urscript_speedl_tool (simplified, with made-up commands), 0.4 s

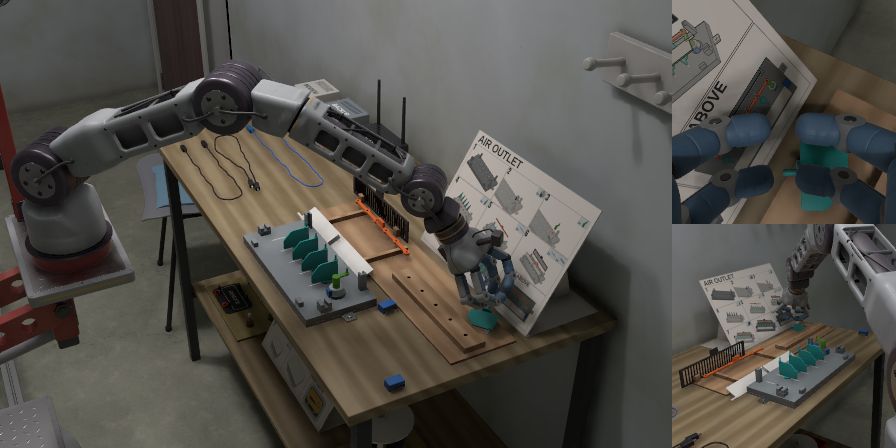R 286 927 1244, 56 81 -17, -51 18 -84, 14, tips 19 -15 131, 18 15 131, -18 15 131, -18 -15 131. Base. Camera 980, -1 52 85, 100 1 0

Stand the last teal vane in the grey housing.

speedl(in_tool([-0.020, 0.021, 0.026, 0.00, 0.00, 0.00]), a=5)
rq_move(227)
set_thumb([0.000, 0.000, 0.000])
set_index([0.000, 0.000, 0.000])
set_middle([0.000, 0.000, 0.000])
set_ring([0.000, 0.000, 0.000])
set_base([0.000, 0.000, 0.000])
